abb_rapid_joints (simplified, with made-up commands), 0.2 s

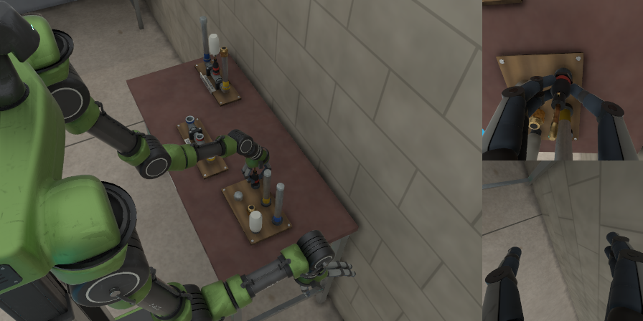R joints 0 8 92 0 -107 9, 582 -235 947, 55 -11 -83, 82 -13 56, 126, tips 0 -75 146, 12 74 147, -12 74 147. L joints 9 19 54 16 -37 154, 613 287 807, -4 1 -100, 99 -14 -4, 18, tips 0 18 145, 12 -18 147, -12 -16 146. Torso joints 771. Base. Camera 154 -593 2129, 26 58 -78, 90 -43 -1
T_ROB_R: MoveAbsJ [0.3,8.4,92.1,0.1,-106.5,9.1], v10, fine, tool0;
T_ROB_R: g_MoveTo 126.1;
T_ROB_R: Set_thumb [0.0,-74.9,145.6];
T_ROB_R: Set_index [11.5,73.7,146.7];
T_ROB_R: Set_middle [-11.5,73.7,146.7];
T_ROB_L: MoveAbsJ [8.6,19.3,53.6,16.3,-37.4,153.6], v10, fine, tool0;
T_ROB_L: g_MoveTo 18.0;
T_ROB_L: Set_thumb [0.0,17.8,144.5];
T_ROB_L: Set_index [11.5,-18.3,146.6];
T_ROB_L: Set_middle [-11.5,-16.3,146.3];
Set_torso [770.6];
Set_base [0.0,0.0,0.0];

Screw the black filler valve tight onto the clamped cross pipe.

T_ROB_R: MoveAbsJ [0.3,8.3,92.1,0.1,-106.5,9.2], v10, fine, tool0;
T_ROB_R: Set_index [11.5,73.6,146.8];
T_ROB_R: Set_middle [-11.5,73.6,146.8];
T_ROB_L: MoveAbsJ [12.6,15.3,65.2,13.2,-44.6,158.1], v300, fine, tool0;
T_ROB_L: g_MoveTo 3.3;
T_ROB_L: Set_thumb [0.0,-0.2,137.5];
T_ROB_L: Set_index [11.5,-2.7,141.1];
T_ROB_L: Set_middle [-11.5,-2.3,141.3];
Set_base [0.1,0.1,0.0];
